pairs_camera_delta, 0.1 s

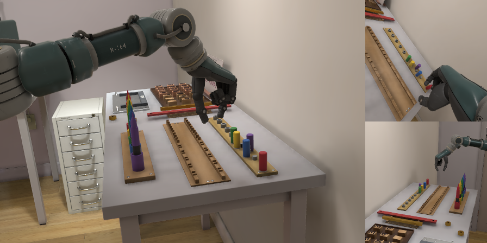R 66 -15 818, 6 95 30, 81 -23 54, 17, tips 15 25 125, 15 69 125, 6 44 73, -9 40 65, -21 39 59. Base. Camera 1177, -7 -95 -30

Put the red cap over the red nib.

position x=+50 y=+20 z=-2 rotation rx=-0.4 ry=+0.5 rz=-0.2 thumb thumb_x=+0 thumb_y=+0 thumb_z=+0 index index_x=+0 index_y=+0 index_z=+0 middle middle_x=+0 middle_y=+0 middle_z=+2 ring ring_x=+0 ring_y=+0 ring_z=+0 little little_x=+0 little_y=+0 little_z=+0 | base forward=+0 left=+0 turn_left=+0.0
